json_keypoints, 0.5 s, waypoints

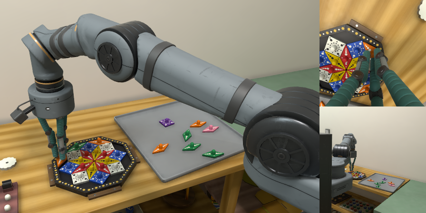R 643 355 44, 3 2 -100, 29 96 3, 11. Base. Camera -10 365 535, 79 -37 -49, -41 -91 3
{"arm": {"points": [639.9, 352.1, 164.1, 638.5, 340.4, 43.7, 647.5, 369.8, 44.6]}, "base": [0.0, 0.0, 0.000]}

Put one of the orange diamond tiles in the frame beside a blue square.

{"arm": {"points": [640.2, 352.1, 153.8, 639.0, 341.7, 33.5, 647.5, 368.5, 34.4]}}
